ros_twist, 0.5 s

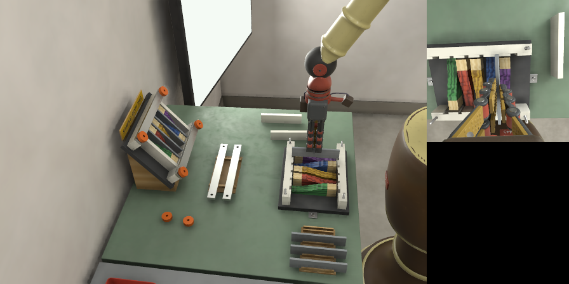R 429 25 98, 0 4 -100, 1 -100 -4, 5. Base. Camera 451 1081 1022, 20 -73 -65, -98 -19 -8

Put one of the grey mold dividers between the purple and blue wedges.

twist: {linear: {x: 0.000, y: -0.001, z: -0.019}, angular: {x: 0.00, y: 0.00, z: 0.00}}
gripper: {position: 0.002}
cmd_vel: {linear: {x: 0.000, y: 0.000}, angular: {z: 0.000}}
